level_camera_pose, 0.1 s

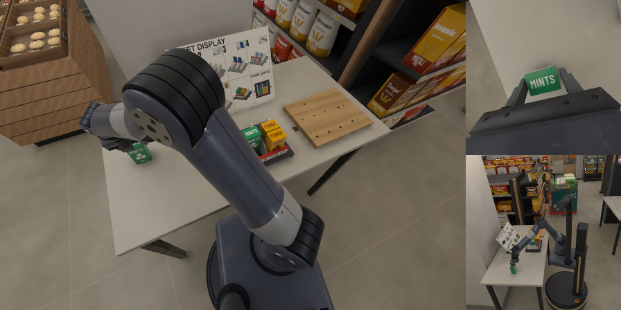R -347 563 387, -13 94 33, 92 -1 39, 66. Base. Head -9 58. Camera 1505, 0 85 52, 100 0 0
R413641347487594533592499539066 B500500500 E500500

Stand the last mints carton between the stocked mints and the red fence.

R413641347487594533592499539063 E499500
